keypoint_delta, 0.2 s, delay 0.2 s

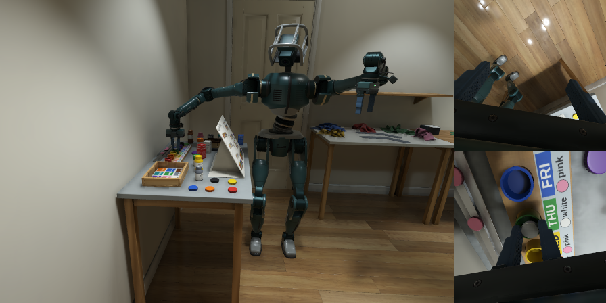R -324 460 1559, 0 100 -1, 100 0 -5, 24. L 605 138 1104, 1 100 0, -76 0 -65, 110. Base. Camera 1299, 1 29 96, 100 -2 0

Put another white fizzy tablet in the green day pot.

R499502501505500499496500499 L500500500 B500500500
